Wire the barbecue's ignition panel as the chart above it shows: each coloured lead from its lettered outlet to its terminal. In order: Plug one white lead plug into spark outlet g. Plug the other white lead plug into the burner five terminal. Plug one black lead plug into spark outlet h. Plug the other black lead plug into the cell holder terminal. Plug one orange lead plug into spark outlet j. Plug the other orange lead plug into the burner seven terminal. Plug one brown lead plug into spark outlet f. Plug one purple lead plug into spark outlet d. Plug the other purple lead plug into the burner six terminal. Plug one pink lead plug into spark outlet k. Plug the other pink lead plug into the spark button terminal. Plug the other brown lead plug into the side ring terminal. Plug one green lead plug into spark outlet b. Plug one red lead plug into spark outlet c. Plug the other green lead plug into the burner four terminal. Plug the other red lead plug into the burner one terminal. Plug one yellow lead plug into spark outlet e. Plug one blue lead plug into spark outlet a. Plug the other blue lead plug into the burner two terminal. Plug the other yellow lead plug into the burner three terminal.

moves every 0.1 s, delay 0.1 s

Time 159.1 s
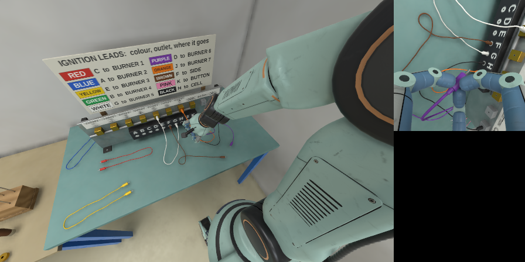C551 R488626343465586536494459591008t500486632i508505630m488507632e539508267

R442511487500517510500
R447515491500516509500
R451515495500515509500
R451519501501516509500
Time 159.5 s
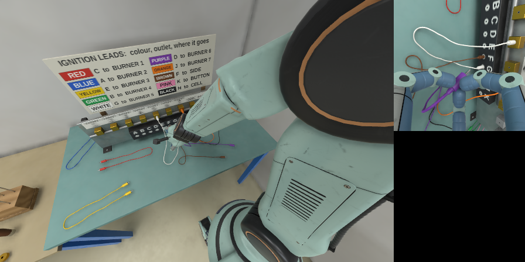C551 R466632339465581546522459589008t500486632i508505630m488507632e528511275

R449526506501518509500
R451533513502519509500
R456538521503519509500t500508494i500499501m509490491
R465540529503516507500
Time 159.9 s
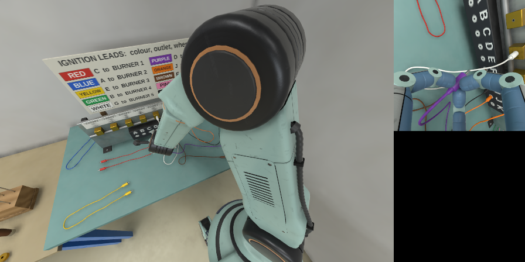C551 R446645344470576558551461577008t500486632i508505630m488507632e505523286

R474541537502512504500
R483539543502509502500
R490538548502508501500
R496531546502506501500
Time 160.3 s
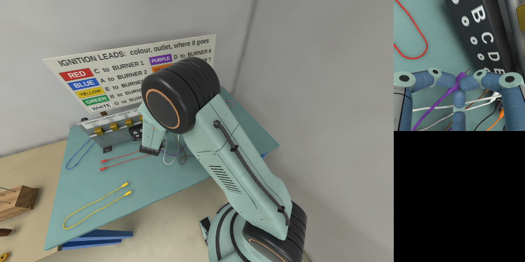C551 R438661362477573565564462566008t500486632i508505630m488507632e490540298

R501522537501504501500
R503514525501503501500t500508496i494497496m511494493
R502507511
Rt500507496i496497497m510495494
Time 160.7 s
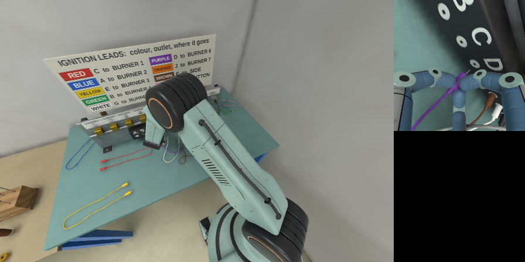C551 R438668372479572567568462562007t500486633i507504629m489508633e488548304

R500501501t500506496i498499499m508494494
Ri498499500m508494494
hold
hold
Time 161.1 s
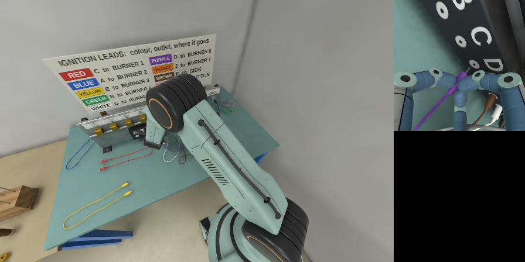C551 R438668373479572567568461563006t500486633i506503628m489508633e488548305

hold
hold
hold
hold
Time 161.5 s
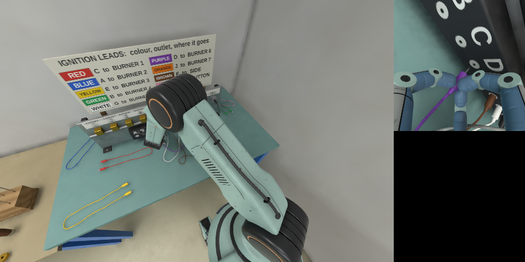C551 R438668373479572567568461563006t500486633i506503628m490508633e488548305

hold
hold
hold
hold
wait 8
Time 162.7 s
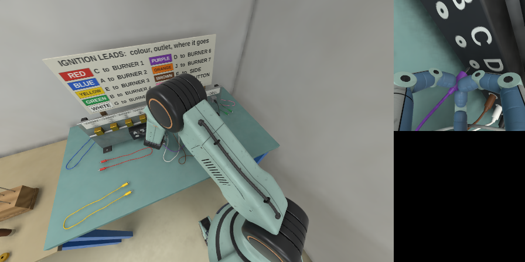C551 R438668373479572567568461563006t500486633i506503629m490508633e488548305

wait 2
R500499501501503497500
R499498502502505495500
R498499503502504496500
R498500504
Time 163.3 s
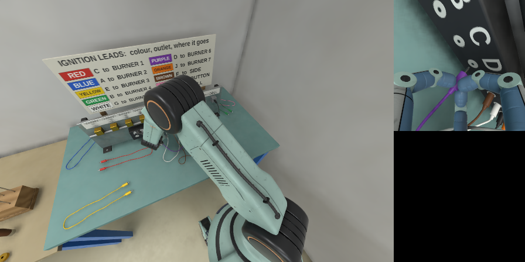C551 R438667373485571569569457559006t500486633i506503629m490508633e486549304

R498500504
R499500504
R499500504
R498500504
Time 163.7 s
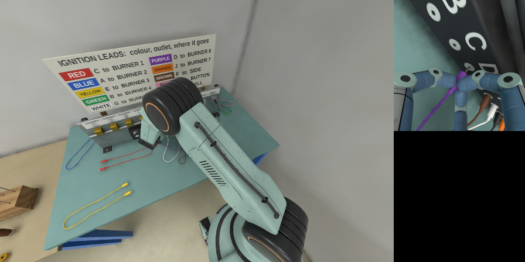C551 R438668375486571569569456558006t500486633i506503629m490508633e486550304

hold
Rt500507496m508493494
Rt500508496i497498499m509492493
Rt500509495i496498498m510492492
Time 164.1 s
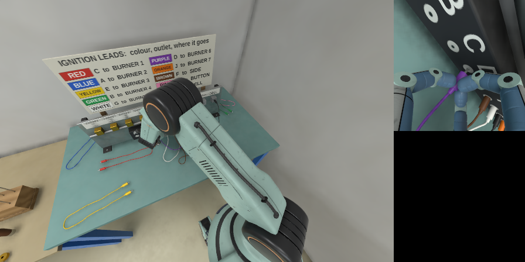C551 R438668376486571569569456558006t500486633i506503629m490508634e486550305

R499500502501500500500t500509494i495497497m511491491
R499499503505500502500
R498499504510499503500t500509494
R498499504508499502500
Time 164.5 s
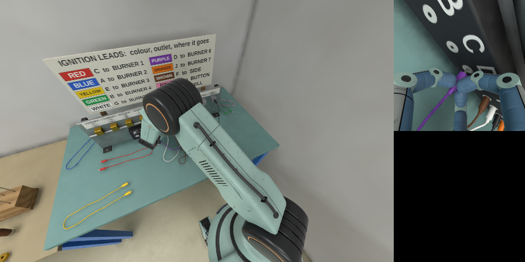C551 R437667376485567573569455556005t500487634i504502627m490508634e485552305

R498500504
Ri497499500m510491492
R499500503i497499499m511491491
Rt500506495i500501501m507493493
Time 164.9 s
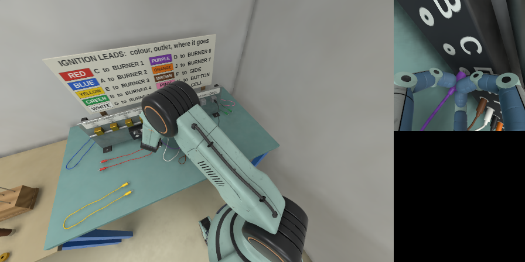C551 R437667377484563576569453554005t500487634i504502627m490509634e484552305

R499500502t500500498i507504504m501497497
R500500501t500496499i511506505m496500498
R500500500501499501500i511506505m495500499
R502501497504498503500t500497500i506504503m495501500
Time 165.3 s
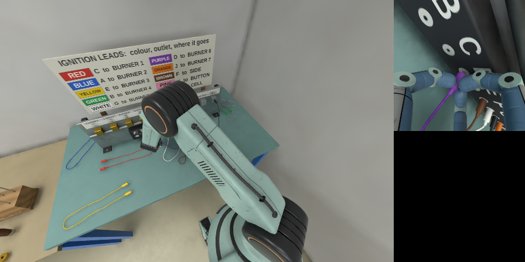C551 R437667377484563576569453554012t500484633i510506630m488508632e485552305

R503501496507497506500i505503502
R503502495508496508500m499500500
R503502496509495508500
R503501496510495508500m501500500
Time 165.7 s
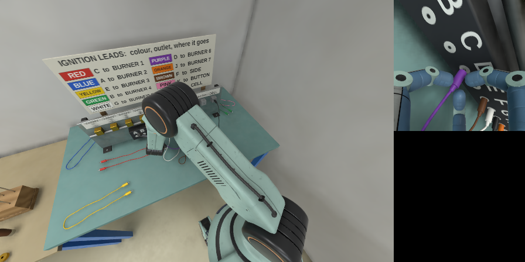C551 R438667376474553581571454553020t500482633i515509633m484509633e484554306

R502501495509495507500
R501501497505497505500i499500500
R501501499502499502500
hold
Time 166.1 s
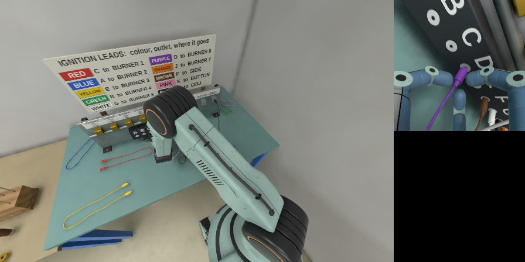C551 R438667374466543584572455553019t500482633i515509633m485509633e483557308

hold
Rt500505500i496497500m504497500
hold
R500501500t500505500i496497500m504497500
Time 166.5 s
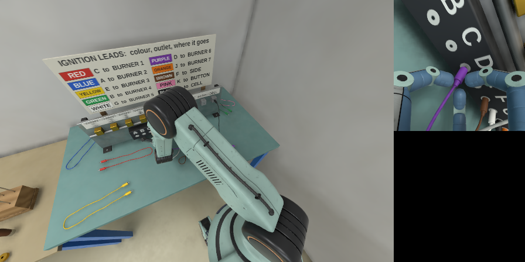C551 R438667374466542584572455552013t500486633i513507633m487507633e483558308

R500501501t500504500i495497500m504498500
R499500502t500504500i495497500m504498500
R499500503t500504500i495497500m505498500
R499500503t500500499i499499499m501500499
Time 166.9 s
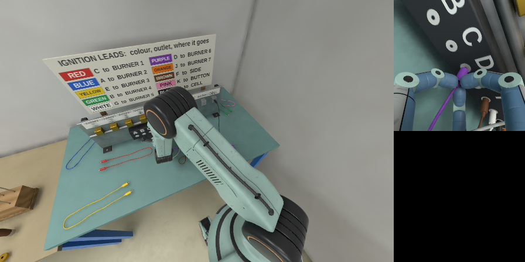C551 R438667375466542584572455553005t500489633i509505634m490505633e483558308

R498500505t500504497i494497496m506497496
R497500506t500505497
R497499507
R497499508
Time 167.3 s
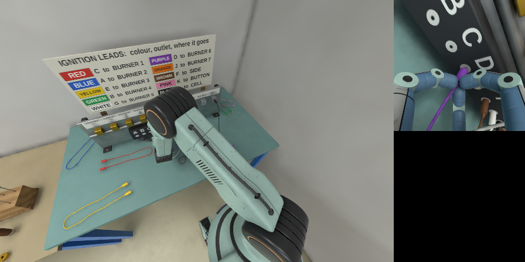C551 R438667375466543584572454553005t500489632i508505633m490505633e483558308

R497499509
R496500510
R496500509
R496500510
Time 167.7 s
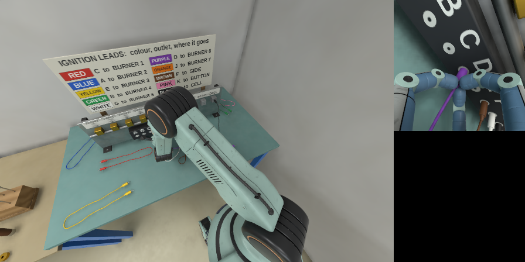C551 R437667377466543584572454553005t500489632i508505633m490506632e483558309

hold
R496500510
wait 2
R498500505t500503499i496498497m506497497
R500500501t500499500i501500499m502500499
